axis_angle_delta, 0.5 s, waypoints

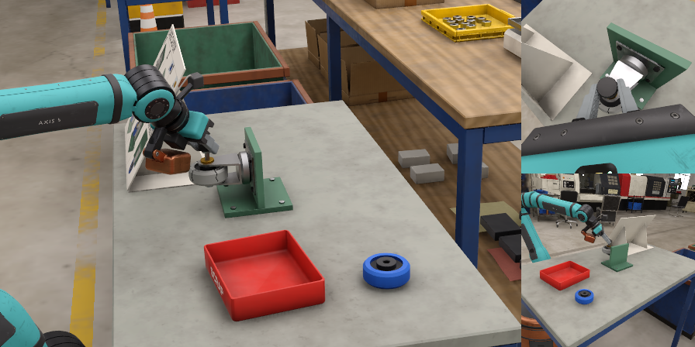R 414 174 133, 53 47 -71, 66 -75 0, 31. Camera 102 -1444 763, 23 89 -39, 96 -28 -6

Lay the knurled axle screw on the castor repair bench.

position: 0.0 0.0 5.4; gripper: 0.0
